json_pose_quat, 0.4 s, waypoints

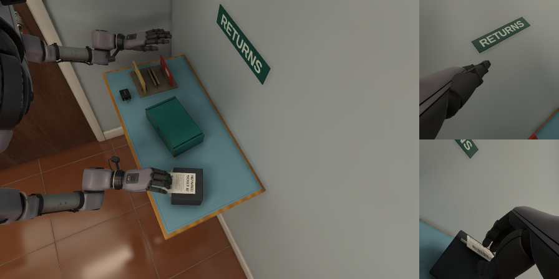R 278 -246 82, 68 -35 -64, 57 -29 77, 22, tips 15 29 124, 22 66 125, 5 66 125, -13 67 122, -32 67 110. L 458 261 163, 69 -33 -64, -58 27 -77, 29, tips 56 -104 74, 30 -143 97, 5 -153 102, -20 -145 97, -44 -122 85. Base. Camera 174 -527 912, 34 38 -86, 87 -47 14
{"right": {"position": [0.278, -0.246, 0.082], "rotation": [0.360, 0.773, 0.472, 0.222], "gripper": 0.022, "thumb": [0.015, 0.029, 0.124], "index": [0.022, 0.066, 0.125], "middle": [0.005, 0.066, 0.125], "ring": [-0.013, 0.067, 0.122], "little": [-0.032, 0.067, 0.110]}, "left": {"position": [0.458, 0.261, 0.163], "rotation": [0.227, -0.486, 0.765, -0.357], "gripper": 0.029, "thumb": [0.056, -0.104, 0.074], "index": [0.030, -0.143, 0.097], "middle": [0.005, -0.153, 0.102], "ring": [-0.020, -0.145, 0.097], "little": [-0.044, -0.122, 0.085]}, "base": [0.000, 0.000, 0.000]}

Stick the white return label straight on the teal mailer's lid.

{"right": {"position": [0.280, -0.246, 0.082], "gripper": 0.021, "index": [0.022, 0.063, 0.125], "middle": [0.005, 0.063, 0.125], "ring": [-0.013, 0.063, 0.122], "little": [-0.031, 0.062, 0.110]}, "left": {"rotation": [0.228, -0.485, 0.765, -0.357], "gripper": 0.030, "thumb": [0.056, -0.104, 0.075], "index": [0.030, -0.143, 0.098], "middle": [0.005, -0.154, 0.101], "ring": [-0.020, -0.144, 0.098]}}
